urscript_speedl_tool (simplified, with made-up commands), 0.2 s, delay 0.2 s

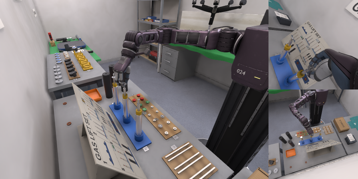R -54 313 541, 0 100 -2, -61 -2 -80, 17, tips 11 25 104, 20 54 106, 5 55 104, -9 36 49, -18 35 44. Base. Camera 561, -1 54 84, 100 2 0

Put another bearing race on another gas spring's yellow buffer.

speedl(in_tool([-0.001, 0.002, 0.043, 0.00, 0.00, 0.00]), a=5)
rq_move(250)
set_thumb([-0.002, -0.011, 0.005])
set_index([0.000, 0.008, 0.004])
set_middle([0.000, 0.005, 0.006])
set_ring([0.000, 0.000, 0.000])
set_little([0.000, 0.000, 0.000])
set_base([0.000, 0.000, 0.00])
